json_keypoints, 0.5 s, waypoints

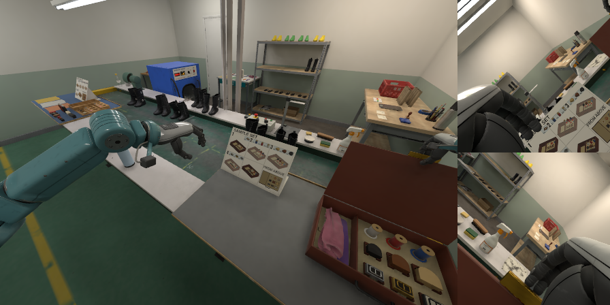R 537 -710 395, 26 -18 -95, 78 -54 32, 33, tips 15 23 124, 21 71 126, 4 71 126. L 500 109 454, 31 -28 -91, -66 62 -42, 41, tips 15 -19 124, 21 -75 125, 4 -75 125. Base. Head 0 37. Camera 103 0 742, 80 0 -60, 0 -100 0
{"right": {"points": [505.4, -688.8, 508.6, 516.0, -696.1, 386.4, 557.2, -724.3, 403.0], "thumb": [15.1, 23.0, 124.4], "index": [20.9, 70.5, 125.6], "middle": [4.1, 70.7, 125.7]}, "left": {"points": [462.7, 142.4, 563.1, 479.9, 127.6, 441.3, 520.6, 89.7, 467.1], "thumb": [15.3, -18.8, 124.1], "index": [21.0, -75.0, 125.3], "middle": [4.3, -75.2, 125.2]}, "base": [0.0, 0.0, 0.000], "head": [0.001, 0.649]}

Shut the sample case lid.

{"right": {"points": [503.6, -687.2, 501.7, 515.8, -695.5, 380.2, 553.6, -721.4, 395.3], "thumb": [15.1, 27.0, 123.9], "index": [20.9, 67.5, 125.1], "middle": [4.1, 68.6, 125.2]}, "left": {"points": [462.8, 142.4, 563.0, 479.9, 127.7, 441.2, 520.8, 89.6, 467.1], "thumb": [15.6, -19.5, 124.1], "index": [21.0, -74.5, 125.3], "middle": [4.4, -75.3, 125.2]}, "base": [0.1, -0.1, 0.000], "head": [0.003, 0.648]}
